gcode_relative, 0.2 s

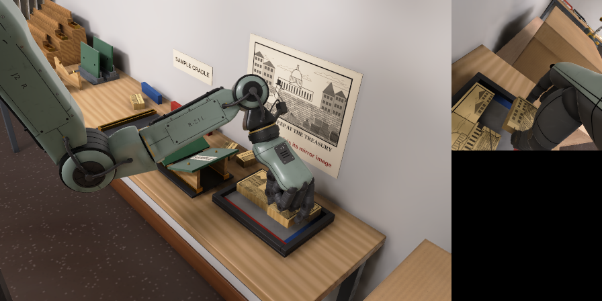R 330 -475 71, -1 1 -100, -50 -87 0, 35, tips 18 20 149, 19 93 150, 8 55 76, -13 51 67. Base. Camera -346 -540 646, 80 25 -55, 32 -95 5

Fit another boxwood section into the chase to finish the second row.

G91 G1 X1.0 Y-0.1 Z-13.4 A0.1 B0.0 C-0.2 S20.3
